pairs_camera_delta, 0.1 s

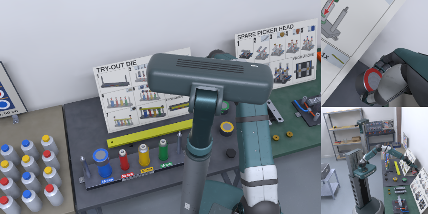R 199 -142 1491, 2 64 77, -11 -77 63, 51, tips 15 14 124, 21 80 125, 4 81 125. Base. Camera 1166, -1 -63 -77

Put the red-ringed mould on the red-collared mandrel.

position x=-3 y=-8 z=-54 rotation rx=+0.0 ry=-0.3 rz=-0.4 grip=-15 thumb thumb_x=+1 thumb_y=+19 thumb_z=-3 index index_x=-1 index_y=-12 index_z=-2 middle middle_x=+0 middle_y=-7 middle_z=-1 | base forward=+0 left=+0 turn_left=+0.0
